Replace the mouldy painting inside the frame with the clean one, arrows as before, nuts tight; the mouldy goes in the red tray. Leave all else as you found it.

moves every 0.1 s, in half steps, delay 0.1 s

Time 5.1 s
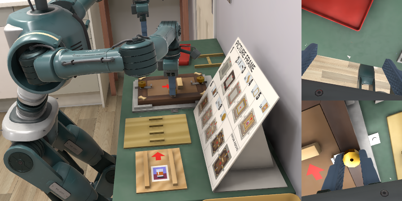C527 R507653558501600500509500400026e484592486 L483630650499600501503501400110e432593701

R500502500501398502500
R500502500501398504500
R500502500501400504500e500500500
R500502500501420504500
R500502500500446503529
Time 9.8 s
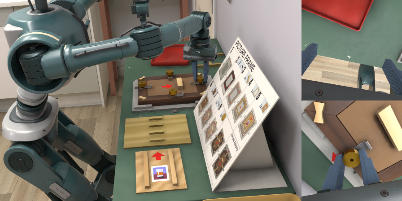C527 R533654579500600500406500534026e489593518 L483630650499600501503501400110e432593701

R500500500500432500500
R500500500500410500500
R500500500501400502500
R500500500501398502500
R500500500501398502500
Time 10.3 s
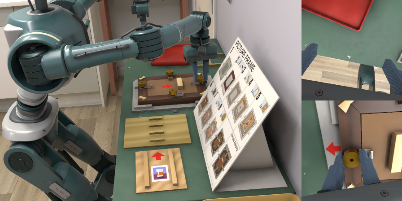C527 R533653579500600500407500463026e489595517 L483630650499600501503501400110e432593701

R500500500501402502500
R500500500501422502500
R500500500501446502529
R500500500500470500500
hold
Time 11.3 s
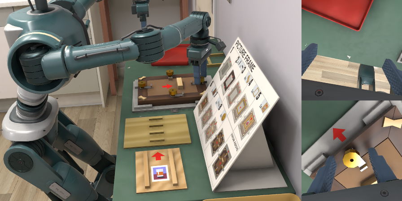C527 R533654579500600500452500412055e489596517 L483630650499600501503501400110e432593701

R500510500500552500500
R500508500500580500500e500494503
R500502500500600500500
R500498500499610498500
R500500500499612498500
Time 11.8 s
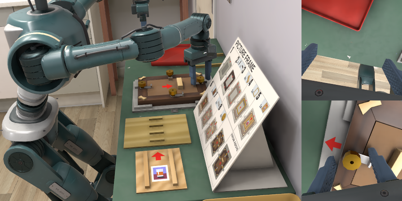C527 R533655578500600500406500467055e489595518 L483630650499600501503501400110e432593701

R501500502500612500500
R500500500500612500500
R500500500499612498500
R500500500499610498500
R500500500499594498500
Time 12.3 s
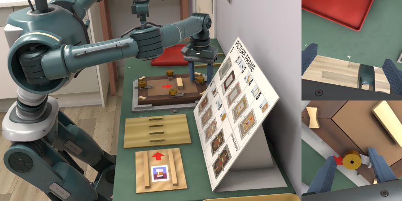C527 R533655579500600500423500564055e489593518 L483630650499600501503501400110e432593701

R500496500499572498500
R500480500500542500500
R494464499500514500500
R474464498500492500500
R446476499500480500500
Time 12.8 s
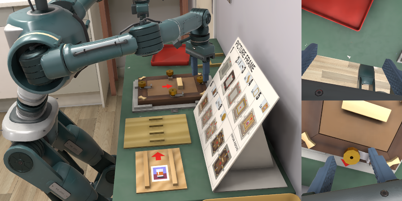C527 R531649579500600500447500585055e489589516 L483630651499600501503501400110e432593701

R413488498500468500500e495470455
R388498498501458502484
R376500497501454502500
R373500497501452502500
R373500497498454501500
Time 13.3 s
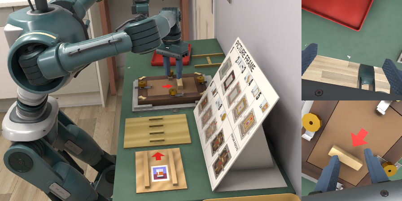C527 R502648578501600500420500560039e487583504 L483630650499600501503501400110e432593701

R380500499498456501500
R407500500501466502500
R438500499501476502500
R470500499500488503500
hold
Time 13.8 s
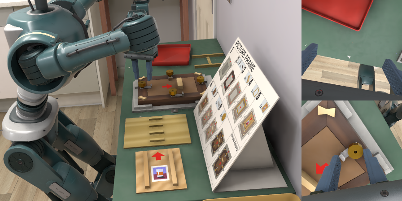C527 R480648577500600500407500537039e486582503 L483630650499600501503501400110e432593701

hold
R500502500500500500500
hold
R500502500
R498510501
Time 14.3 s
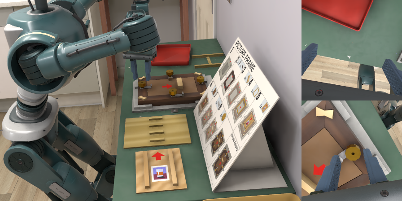C527 R480648577500600500407500536039e486582503 L483630650499600501503501400110e432593701

R498522501
R498528501
R498526501500500500477
R498516501
hold
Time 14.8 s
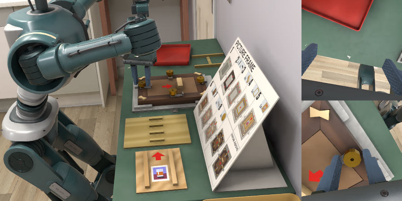C527 R480654578500600500407500537027e487585504 L483630650499600501503501400110e432593701

R500500500
hold
hold
R500500500500496500500
R500500500500480500500
R500500500500460500500e500500500
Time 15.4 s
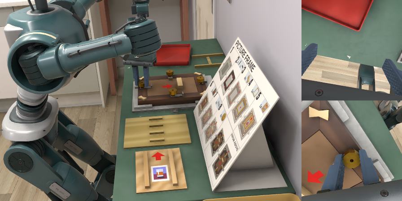C527 R480654578500600500405500531026e487585504 L483630650499600501503501400110e432593701

R500500500501432502500
R500500500501410502500
R500500500501400502500
R500500500501398502500
R500500500501398502500
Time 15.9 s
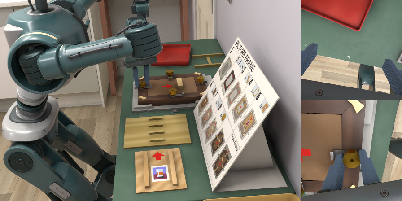C527 R480654578500600500411500454026e488588504 L483630650499600501503501400110e432593701

R500500500501402502500e500506497
R500500500500422503500
R500500500500446503529
R500500500500472500500
R500500500500490500500
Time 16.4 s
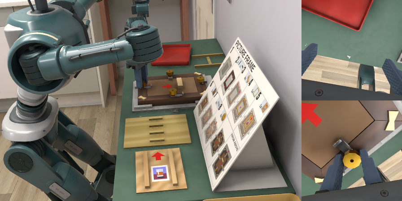C527 R480654578500600500454500411038e488590503 L483630650499600501503501400110e432593701

hold
hold
hold
R500502500500506500500
R500506500499528498500
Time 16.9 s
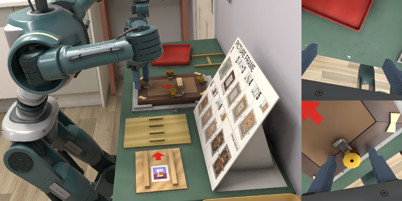C527 R480654578500600500454500411055e488590503 L483630650499600501503501400110e432593701

R500510500499554498500
R500506500500584500500
R500502500500606500500
R500500500499614498500e498484504
R500500500499616498500
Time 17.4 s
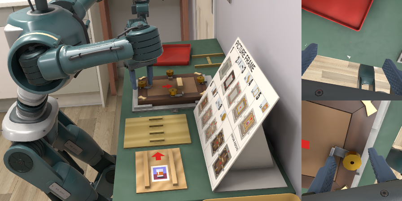C527 R480655578500600500404500471055e488588504 L483630650499600501503501400110e432593701

R500500500499618498500
R500500500500618500500
R500500500502616499500e496482501
R500500500499612498500
R500498500499588498500
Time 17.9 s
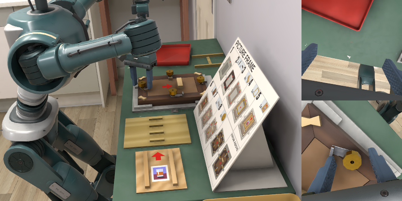C527 R480655578500600500429500570055e487584505 L483630650499600501503501400110e432593701

R500492500500556500500
R500474500500524500500
R505458504500498500500
R516466513500464500500
R528484522500430500500
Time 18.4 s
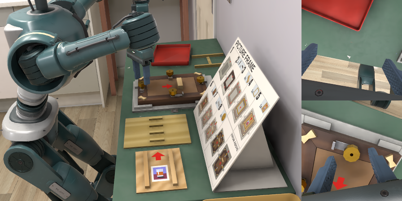C527 R482648579500600500434500575055e486581505 L483630650499600501503501400110e432593701

R536496531500404500500
R545500536501390502500
R548500537501384502500
R548500537500384500500
R547500538500384500500e503518539
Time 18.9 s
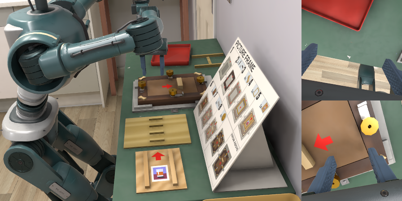C527 R494648589500600500402500483055e488588513 L483630650499600501503501400110e432593701

R547502538500382500484e501514543
R545502536501382502500
R544500535501388502500
R534500527502412499500
R523500518502442499500
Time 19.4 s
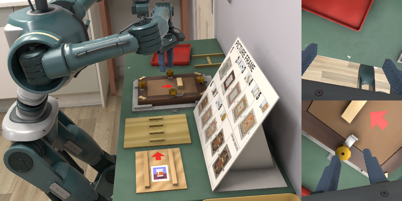C527 R505648598500600500456500410039e488592524 L483630651499600501502501400110e432593701

R511500509500470500500
hold
hold
hold
hold
R500510500
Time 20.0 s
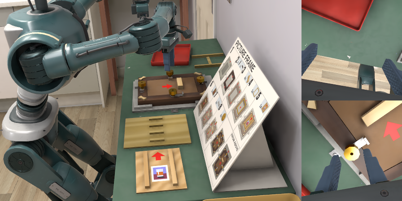C527 R506648598500600499463499407039e488592526 L483630650499600501503501400110e432593701

R500522500
R500528500
R500526500500500500477
R500516500
hold
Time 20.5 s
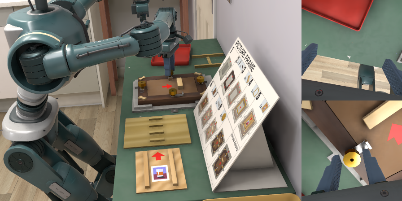C527 R506654598500600499463499407027e488595526 L483630650499600501503501400110e432593701

hold
hold
hold
R500500500502496499500
R500500500502480499500
R500500500500460500500
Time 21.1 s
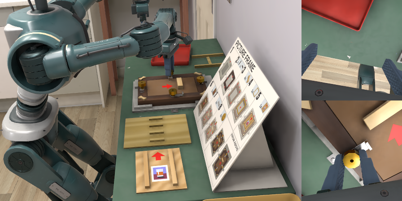C527 R506654598500600500473500404026e489595525 L483630650499600501503501400110e432593701

R500500500500432500500
R500500500501410502500
R500500500501400502500
R500500500500398503500
R500500500500398503500
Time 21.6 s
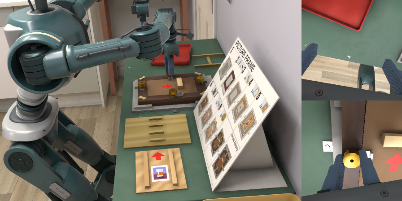C527 R506654598501600500546499411026e489596525 L483630650499600501503501400110e432593701

R500500500500402503500
R500500500500422503500
R500500500500446503529
R500500500500472503500
R500500500500490503500
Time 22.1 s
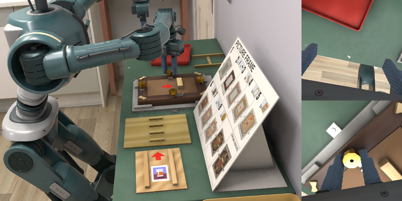C527 R506654598501600500589499454037e489597525 L483630650499600501503501400110e432593701

hold
hold
hold
R500502500500504500500
R500506500500526500500
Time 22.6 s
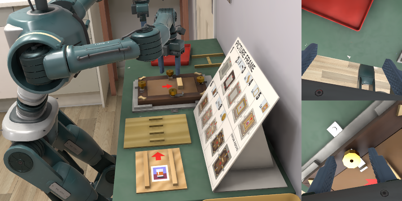C527 R506654599500600500588500452055e489597525 L483630650499600501503501400110e432593701

R500508500500550500500
R500506500500578500500
R500504500500600500500
R500500500499610498500
R500500500499612498500
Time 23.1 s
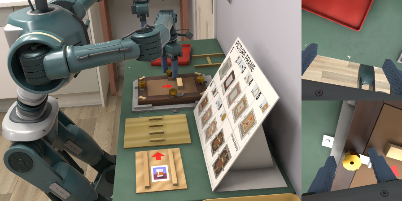C527 R506655599500600500534500406055e489598526 L483630650499600501503501400110e432593701

R500500500500612500500
R500500497500610500500e499486498
R500500497499610498500
R500498500499608498500
R498500501500596500500
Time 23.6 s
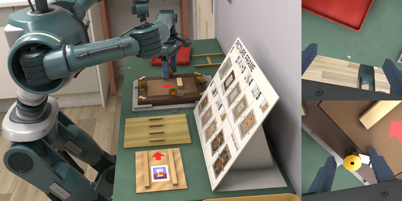C527 R506655599500600500437500422054e488595526 L483630651499600501503501400110e432594701

R500496500500576500500
R500482500500544500500
R500466497499512498500
R505462487500484500500
R510470473500458500528
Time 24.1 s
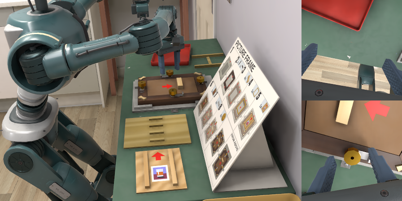C527 R506649597500600500416500445055e488592525 L483630651499600501503501400110e432594701

R518478453501428502500
R524486437501404502500
R528492432501398502500
R524494437500402500500
R517498454500428500500
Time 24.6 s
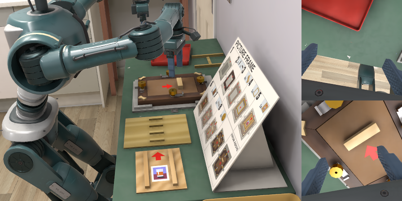C527 R512645582500600500482500402083e489592510 L483630650499600501502501400110e432594701

R510504473498458501500
R505508489498480501500
R502508496
R500506500
hold
